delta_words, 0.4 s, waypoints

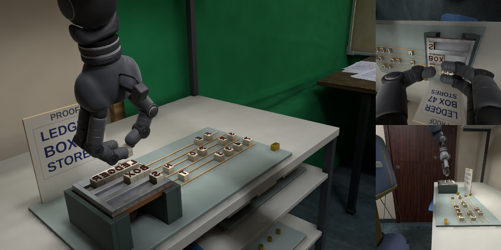R -125 266 576, 3 97 25, -71 20 -67, 9, tips 0 -17 159, 15 14 161, -15 15 160. Base. Camera 421, -2 37 93, 100 5 0

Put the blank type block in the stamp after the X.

R left 12 down 40 near 16 tipaway 1 close 9t500504498i500496498m500497499 B500500500
